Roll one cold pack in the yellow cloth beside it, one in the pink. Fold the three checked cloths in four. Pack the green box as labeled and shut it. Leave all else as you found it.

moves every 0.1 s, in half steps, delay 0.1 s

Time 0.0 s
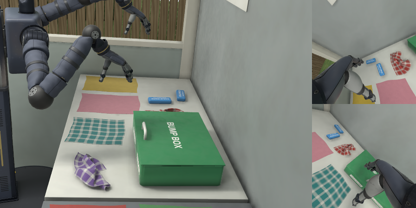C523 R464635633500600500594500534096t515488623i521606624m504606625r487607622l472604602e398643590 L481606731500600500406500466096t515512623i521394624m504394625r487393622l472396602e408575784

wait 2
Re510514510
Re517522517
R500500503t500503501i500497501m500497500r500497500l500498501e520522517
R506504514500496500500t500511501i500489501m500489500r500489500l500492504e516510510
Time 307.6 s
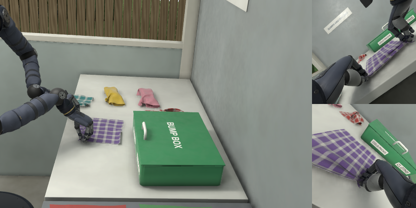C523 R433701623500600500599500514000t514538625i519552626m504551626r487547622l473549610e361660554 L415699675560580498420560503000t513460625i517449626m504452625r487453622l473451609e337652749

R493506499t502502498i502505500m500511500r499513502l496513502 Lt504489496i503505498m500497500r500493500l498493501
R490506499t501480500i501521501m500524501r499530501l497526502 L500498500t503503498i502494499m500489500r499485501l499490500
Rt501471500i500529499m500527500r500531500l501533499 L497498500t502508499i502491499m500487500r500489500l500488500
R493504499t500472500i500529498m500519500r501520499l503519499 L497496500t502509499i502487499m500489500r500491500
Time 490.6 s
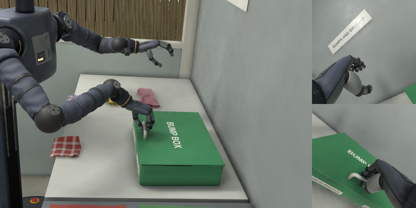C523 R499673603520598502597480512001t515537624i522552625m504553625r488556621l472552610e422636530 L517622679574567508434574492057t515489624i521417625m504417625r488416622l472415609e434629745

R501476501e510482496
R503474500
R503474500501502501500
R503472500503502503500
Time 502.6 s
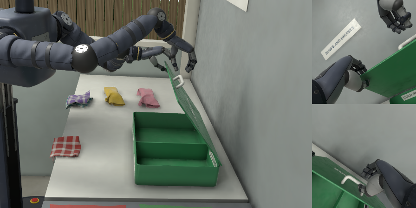C523 R529608605507600500599493510026t515526624i521567625m504567625r488567622l472569609e445591555 L521622651574567508433574492023t515472625i521435625m504434625r488433622l472432609e451644716

R426490443501502490500
R428492442500502492500
R433498445
R441508449501502499500 L500500500
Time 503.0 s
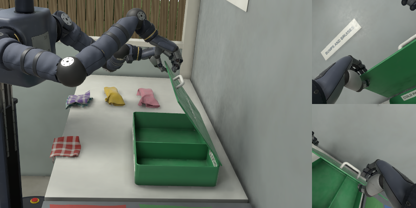C523 R515606593514599501599486508026t515526624i521567625m504567625r488567622l472569609e439597536 L521622651574567508433574492023t515472625i521435625m504434625r488433622l472432609e451644716

R445514451501500499500
R446522449e456520442
R446526449e452520443
R446534449500500500500e446524443
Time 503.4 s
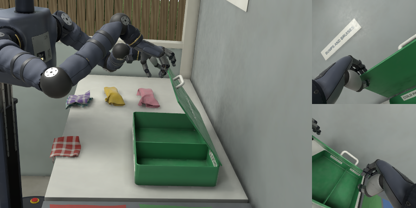C523 R503610582515599502598484508026t515526624i521567625m504567625r488567622l472569609e430602523 L521622651574567508433574492023t515472625i521435625m504434625r488433622l472432609e451644716

R448540451 Lt501499499
R449548449500500500500
R450552448
R453558448500500500500
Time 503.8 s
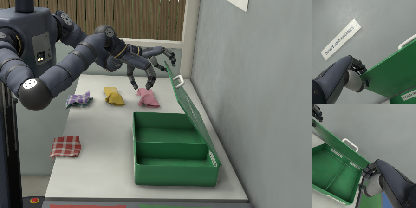C523 R492619572516599502598484508026t515526624i521567625m504567625r488567622l472569609e417608511 L521622651574567508433574492023t515472624i521435625m504434625r488433622l472432609e451644716

R458558452499500499500
R465552459
R473540470500500500500
R484526482 Lt500499500
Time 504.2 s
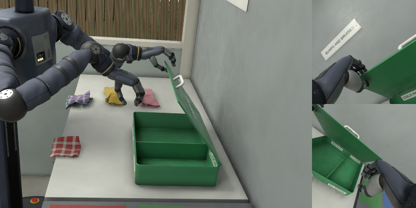C523 R484630562517599501598483508026t515526624i521567625m504567625r488567622l472569609e402614502 L521622651574567508433574492023t515472624i521435625m504434625r488433622l472432609e451644716

R493512493
Lt500499501
hold
hold
hold
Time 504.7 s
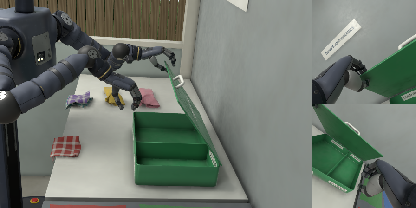C523 R482632560517599501598483508026t515526624i521567625m504567625r488567622l472569609e398615501 L521622651574567508433574492023t515472625i521435625m504434625r488433622l472432609e451644716

hold
R503500500 Lt500499499
hold
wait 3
L504496501
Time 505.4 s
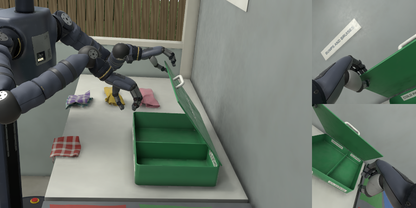C523 R483632560517599501598483508026t515526624i521567625m504567625r488567622l472569609e398615501 L521622651574567508433574492023t515472624i521435625m504434625r488433622l472432609e451644716

L508492503500502500500
L514488503500504503500
L520484503500506503500
L527482504500504503500
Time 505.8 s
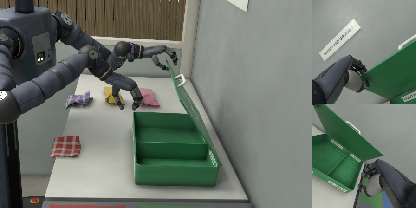C523 R482632560517599501598483508026t515526624i521567625m504567625r488567622l472569609e398615501 L524621651573568507432573494023t515473624i521435625m504434625r488433622l472432609e451643717

L533480504499502504500
L538478504499502507500
L542478503499502507500
L545478503500500506500e524474490
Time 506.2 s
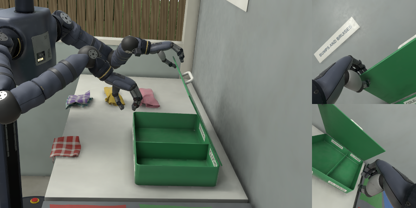C523 R482632560517599501598483508026t515526624i521567625m504567625r488567622l472569609e398615501 L531616652570571505429571495023t515473624i521435625m504434625r488433622l472432609e454639716

L545482503500500508500
L544484504500500508500t500498500
L545484503500500508500
L547486504499500510500
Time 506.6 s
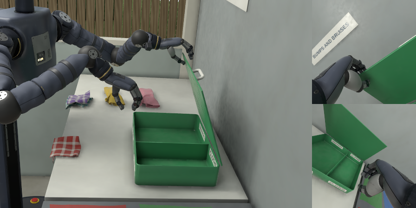C523 R482632560517599501598483508026t515526624i521567625m504567625r488567622l472569609e398615501 L540613653566575505425566495023t515472624i521435625m504434625r488433622l472432609e459634713

L547488504499500510500
L547492504499500510500t499499500
L545494503500500508500
L545496503500500508500
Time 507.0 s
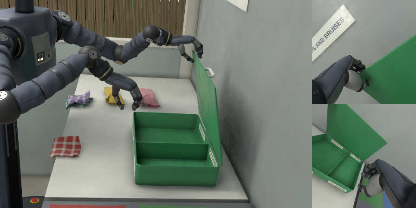C523 R482632560517599501598483508026t515526624i521567625m504567625r488567622l472569609e398615501 L550611653560580505420560494022t515471624i521435625m504434625r488433622l472432609e464630709

L544498504499500507500
L544496504499500507500
L542498503499500510500
L540498503500500508500t501500500
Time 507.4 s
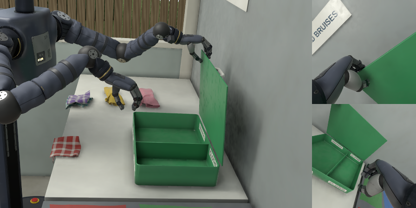C523 R482632560517599501598483508026t515526624i521567625m504567625r488567622l472569609e398615501 L559610654555584504417555494022t514471624i521435625m504434625r488433622l472432609e467626704

L537498503499500507500
L534500503499500504500e511478489
L530500504499500504500
L525500503500500503500t501500499
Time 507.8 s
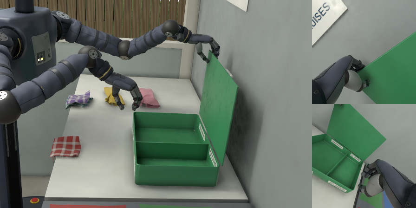C523 R483632560517599501598483508026t515526624i521567625m504567625r488567622l472569609e398615501 L567610655550586504414550493022t515472625i521435625m504434625r488433622l472432609e470621700

L524502501499500504500
L523502500500500503500
L521502501500500503500
L518502501500500503500t500500501
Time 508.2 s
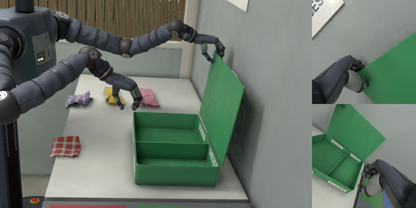C523 R483632560517599501598483508026t515526624i521567625m504567625r488567622l472569609e398615501 L572611655547588504412548493022t516472624i521435625m504434625r488433622l472432609e472618697

L516500501500500503500
L510500501500500503500
L507500501
hold
